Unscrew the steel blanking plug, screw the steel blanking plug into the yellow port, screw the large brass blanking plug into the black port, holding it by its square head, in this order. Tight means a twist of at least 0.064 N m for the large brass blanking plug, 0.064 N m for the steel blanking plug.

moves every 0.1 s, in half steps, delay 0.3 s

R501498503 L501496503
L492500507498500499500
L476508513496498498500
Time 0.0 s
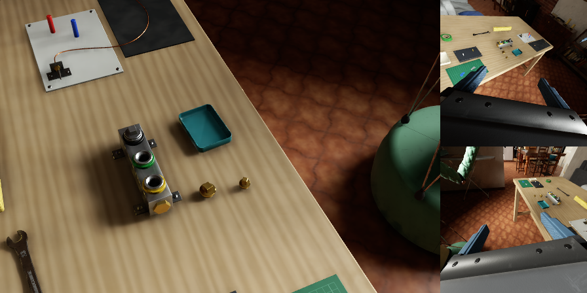C550 R545609513513538408406474476110e603675628 L599594338421547540540489591110e718663347

L456516521493498496500
L439522528491496496500
L426526532489496495500
L420530534487496494500e462478481
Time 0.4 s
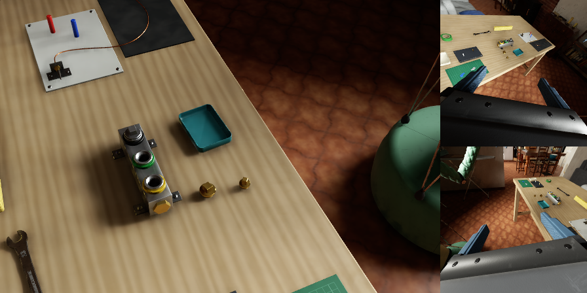C550 R545609513513538408406474476110e602675628 L595596339421549538539490592110e718662347

L418532535487494494500e455478482
L415532536487494494500e451478482
L415532536487496496500e441480484
L415530536487496496500e434484489
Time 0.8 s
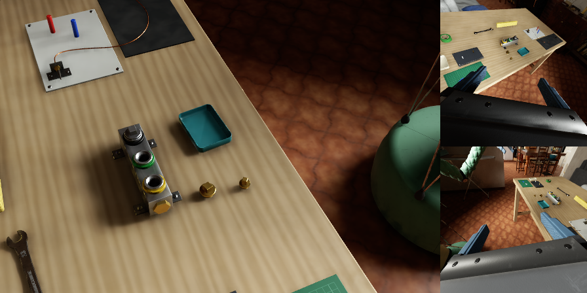C550 R545609513513538408406474476110e602675628 L578603346423556532536497593110e712658343

L416530534487494494500e427488495
L416530534487494494500e421492501
L415532536487494494500e415498509
L415530536487496496500e412500514
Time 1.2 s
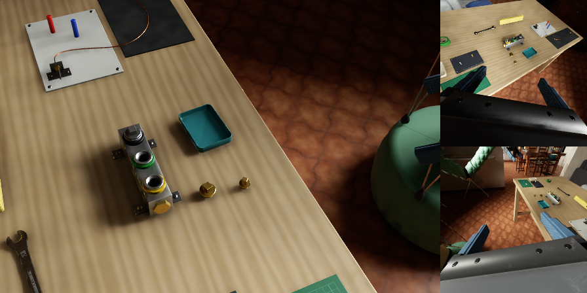C550 R545609513513538408406475476110e602675628 L561610352425561524533503594110e701654339

L415530536487496496500e409504522
L418530535487494494500e409506526
R504496502 L414532538487494494500e406506531
L412530537486494493500e407504534
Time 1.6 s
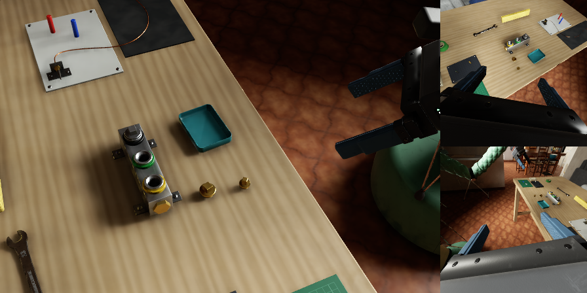C550 R545609513513538408406475476110e602675628 L539619360427567514530512595110e685652340

L416530534485496495500e408502537
L416530534487496496500
L415530536489494495500
L415528536489494495500
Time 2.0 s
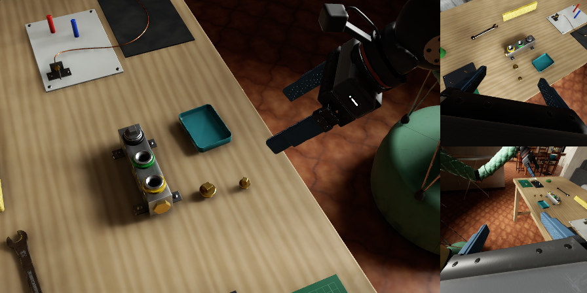C550 R545609513513538408406475476110e602675628 L522625366431572506527519595110e666653346

L415530536487496496500
L415532536487496496500e414498555
L415530536489496495500
L414530538491496496500
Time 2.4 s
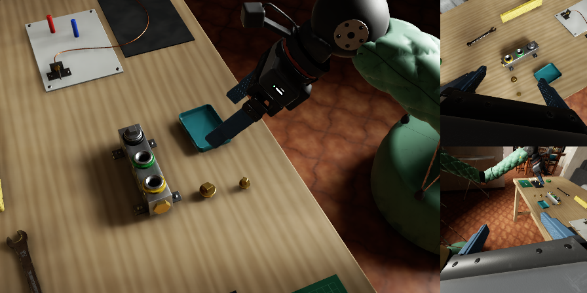C550 R545609513513538408406474476110e602675628 L501634374434575496525527593110e648652353

L424528531490496497500
L441522524492496498500
L461512516
L477506511498498499500
